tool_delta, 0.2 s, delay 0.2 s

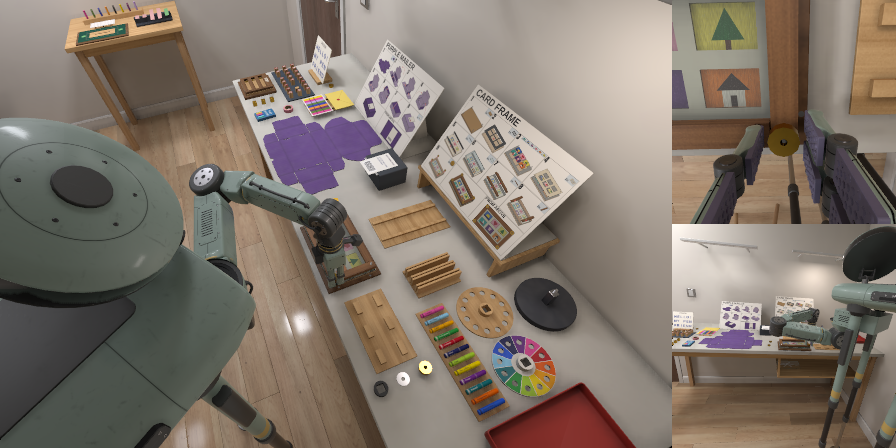R -44 862 523, 0 100 0, 35 0 -94, 32. Base. Camera 920, -3 77 63, 100 4 0

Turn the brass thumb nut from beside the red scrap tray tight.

R499500500500500408500 B500500500
